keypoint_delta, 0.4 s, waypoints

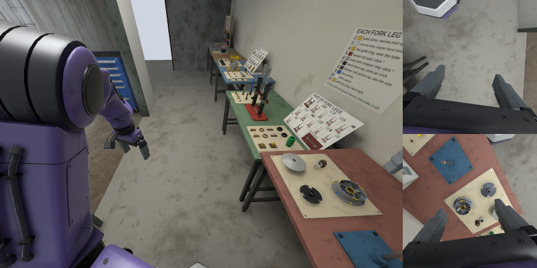R 551 305 201, 0 100 0, -93 0 36, 94. L -277 445 396, 0 100 0, -93 0 35, 94. Base. Head 21 41. Camera 622, 0 65 76, 100 0 0

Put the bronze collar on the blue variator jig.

R500501501500499500500499501 L500500501501500500501500500 B618500500
